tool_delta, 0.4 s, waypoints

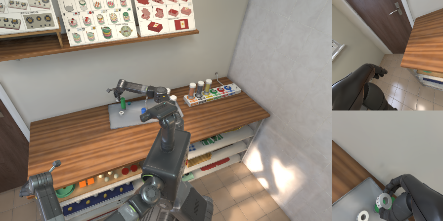R -353 1085 1315, 0 100 0, -51 0 86, 32, tips 15 21 124, 24 69 125, 6 69 125, -10 41 57, -21 41 52. L -548 955 439, 0 100 0, 95 0 -31, 96, tips 15 12 123, 21 -106 124, 4 -106 125, -13 -107 122, -28 -104 102. Base. Camera 2064, 3 68 74, 100 -4 0

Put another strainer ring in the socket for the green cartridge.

R408513434501500471486t502517496i499490497m500492497r500500500l500500500 L500500500500500500500 B500500500
